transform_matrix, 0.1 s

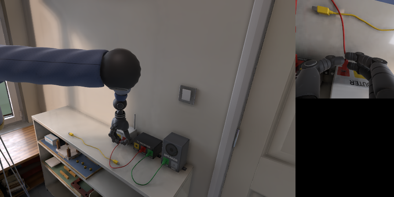R 656 -377 35, 3 1 -100, -26 97 0, 2, tips 0 -12 159, 15 9 158, -15 17 161. Camera 111 -1080 652, 69 64 -34, 69 -72 6
matrix: -0.966 -0.257 0.028 0.656 -0.257 0.966 0.012 -0.377 -0.030 0.005 -1.000 0.035; gripper: 0.002; thumb: 0.000 -0.012 0.159; index: 0.015 0.009 0.158; middle: -0.015 0.017 0.161

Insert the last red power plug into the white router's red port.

matrix: -0.966 -0.256 0.029 0.662 -0.256 0.967 0.012 -0.376 -0.031 0.004 -0.999 0.035; gripper: 0.000; thumb: 0.000 0.005 0.147; index: 0.015 0.001 0.153; middle: -0.015 -0.001 0.152
